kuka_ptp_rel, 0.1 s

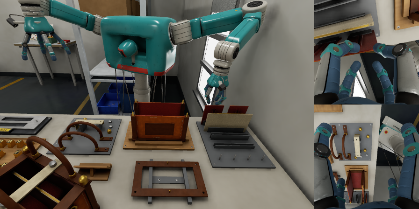R joints 103 44 -76 82 108 -96 -99, 492 -127 1162, 0 0 -100, -94 35 0, 126, tips 0 -73 123, 72 0 123, 0 72 123, -72 0 123. L joints 88 126 -111 133 -88 67 -12, 222 498 981, -2 -1 -100, 84 -55 -1, 34, tips 0 24 123, 24 0 123, 0 -24 123, -24 0 123. Torso joints 494. Base. Camera 851 498 1306, -78 -34 -53, -41 91 3

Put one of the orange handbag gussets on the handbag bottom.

L: PTP_REL {A1 -1.06, A2 0.07, A3 -1.10, A4 -0.50, A5 -0.62, A6 -1.67, A7 2.77}
L: GRIP(34.1)
